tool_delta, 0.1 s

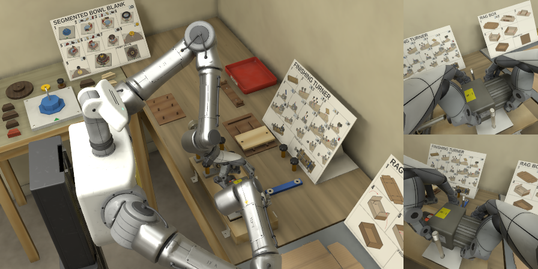R 38 1388 1186, -17 91 38, 92 0 39, 67, tips 12 9 134, 25 93 135, 6 92 135, -11 92 131. L 10 1363 1252, 13 94 -31, -92 0 -39, 73, tips 11 -7 134, 26 -96 135, 7 -96 135, -11 -46 60. Base. Camera 1492, -6 66 74, 100 9 0

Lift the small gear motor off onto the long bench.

R507501484500500500485t503547488i498472496m500483497r500493500 L507499484500500500485t503453489i498526498m500526495r500501501 B500500500
